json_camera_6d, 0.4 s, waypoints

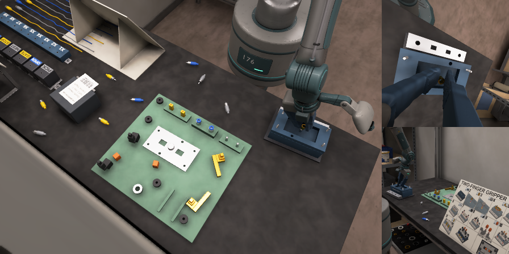R 361 -7 828, 36 45 82, 82 26 -51, 13. Base. Camera 810, -1 -49 -87
{"arm": {"position": [0.361, -0.007, 0.828], "rotation": [0.440, -0.854, 0.278, 0.823, 0.259, -0.506], "gripper": 0.013}, "base": [0.000, 0.000, 0.000]}

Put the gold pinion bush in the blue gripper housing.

{"arm": {"position": [0.362, -0.004, 0.834], "rotation": [0.439, -0.854, 0.279, 0.821, 0.255, -0.511], "gripper": 0.007}, "base": [0.000, 0.000, 0.000]}
